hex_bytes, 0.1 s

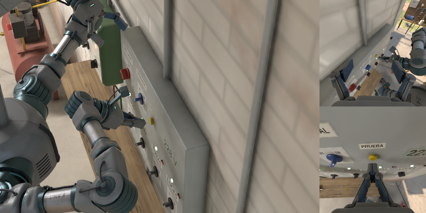R -64 1136 1181, 77 58 27, 33 0 -94, 0. L -136 908 1315, 69 51 -52, -59 -2 -81, 96. Camera 2481, 0 67 74, 100 0 0

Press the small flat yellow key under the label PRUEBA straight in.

828804838800800800FFF800800800800800800000
